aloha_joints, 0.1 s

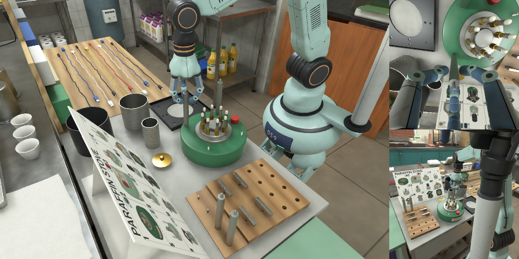R joints 14 8 97 3 65 -83, 433 -104 191, 0 0 -100, 37 93 0, 23, tips 0 -20 146, 17 9 146, -17 10 146. Torso joints 216. Base. Camera 789 478 627, -43 -64 -64, -83 56 0
[0.243, 0.143, 1.692, 0.050, 1.139, -1.452, 0.16, 0.000, -0.020, 0.146, 0.017, 0.009, 0.146, -0.017, 0.010, 0.146, 0.216, 0.000, 0.000, 0.000]

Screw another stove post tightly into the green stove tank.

[0.243, 0.144, 1.690, 0.049, 1.141, -1.939, 0.12, 0.000, -0.016, 0.146, 0.013, 0.007, 0.146, -0.013, 0.007, 0.146, 0.216, 0.000, 0.000, 0.000]
